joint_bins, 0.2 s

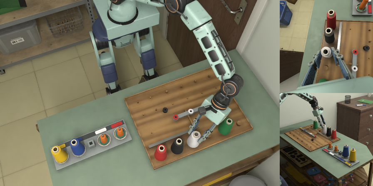R joints -23 60 -10 64 -22 57 -81, 685 77 103, 16 -42 -89, -93 -36 0, 40. Torso joints 407. Base. Camera 993 -283 1221, -45 17 -87, 38 93 -2

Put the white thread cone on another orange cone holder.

128 121 129 129 128 133 125 60 128 128 128 128
